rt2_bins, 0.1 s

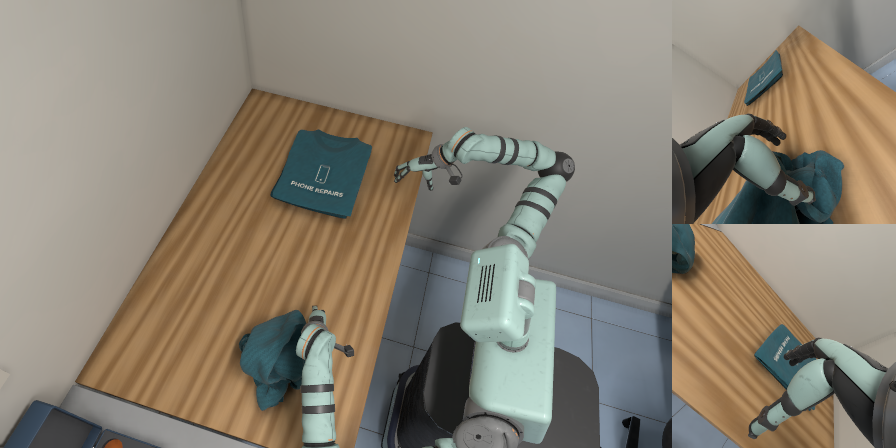R 389 -409 1039, 0 0 -100, 100 0 0, 81, tips 13 -10 103, 18 89 104, 3 90 105. L 525 42 901, 0 0 -100, -34 94 0, 70, tips 13 2 104, 18 -81 105, 4 -81 105. Base. Camera 412 463 2061, 12 -54 -83, -96 -29 5

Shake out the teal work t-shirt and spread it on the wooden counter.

0 128 128 128 128 128 128 0 128 128 128 128 128 128 128 128 128 128 128 118 128 128 128 31 128 128 128 128 128 128 128 128 128 128 128 128
